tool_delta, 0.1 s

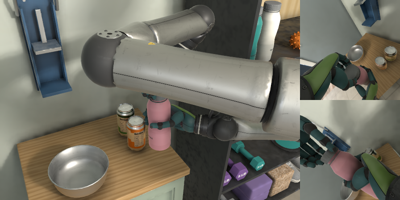R 1 528 689, -93 0 -38, -38 0 93, 33, tips 14 19 123, 21 72 124, 4 63 123, -12 66 121, -28 79 108. L 26 432 700, 3 100 0, 97 -3 26, 45, tips 15 -18 124, 21 -79 126, 4 -78 125, -13 -69 121, -28 -73 109. Camera 740, 0 55 83, 100 0 0

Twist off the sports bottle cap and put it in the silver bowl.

R501501499500500500485t504528494i500483496m500499499r501494498l500497500 L499498501501500457484t503465489i500524495m501512497r500501500l500500500
